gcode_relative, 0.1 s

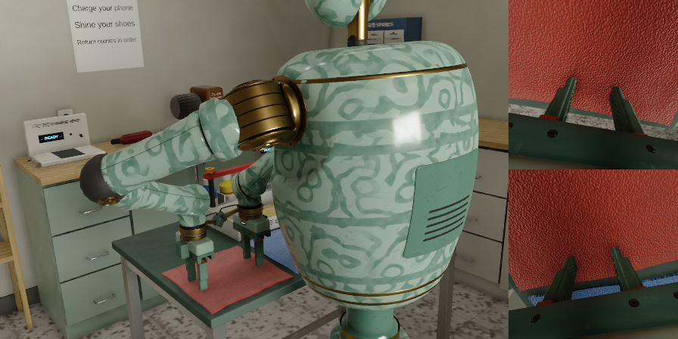R 377 35 22, -1 1 -100, 100 -1 -1, 46. L 374 210 19, 1 1 -100, -100 1 -1, 46. Base. Camera -603 714 610, 78 -56 -27, -59 -81 -5

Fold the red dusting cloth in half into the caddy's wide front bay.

T1 G91 G1 X0.3 Y0.1 Z-0.5
T2 G91 G1 X0.0 Y-0.3 Z-0.9
